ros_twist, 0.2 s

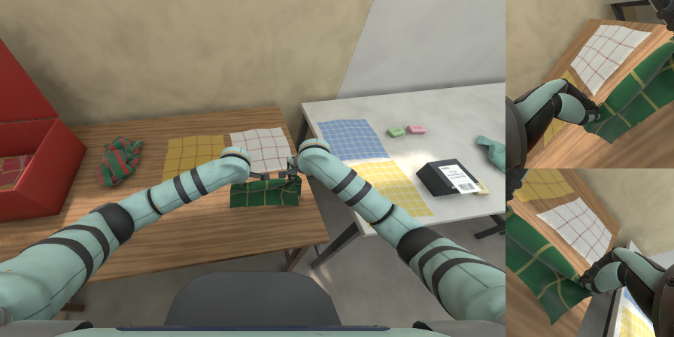R 473 -131 899, -15 -2 -99, 98 12 -15, 0, tips 12 34 104, 17 36 103, 5 41 106. L 451 40 899, -15 -2 -99, -98 -12 15, 0, tips 14 -32 105, 18 -39 105, 3 -41 106. Base. Head 0 52. Camera 85 0 1475, 59 0 -81, 0 -100 0

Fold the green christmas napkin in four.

right_twist: {linear: {x: -0.088, y: -0.011, z: 0.081}, angular: {x: 0.05, y: -0.22, z: 0.04}}
right_gripper: {position: 0.000}
right_thumb: {thumb_x: 0.000, thumb_y: 0.000, thumb_z: 0.000}
right_index: {index_x: 0.000, index_y: 0.000, index_z: 0.000}
right_middle: {middle_x: 0.000, middle_y: 0.000, middle_z: 0.000}
left_twist: {linear: {x: -0.082, y: -0.009, z: 0.081}, angular: {x: 0.02, y: -0.23, z: 0.00}}
left_gripper: {position: 0.000}
left_thumb: {thumb_x: 0.000, thumb_y: 0.000, thumb_z: 0.000}
left_index: {index_x: 0.000, index_y: 0.000, index_z: 0.000}
left_middle: {middle_x: 0.000, middle_y: 0.000, middle_z: 0.000}
cmd_vel: {linear: {x: 0.000, y: 0.000}, angular: {z: 0.00}}
head: {pan: 0.00, tilt: 0.00}
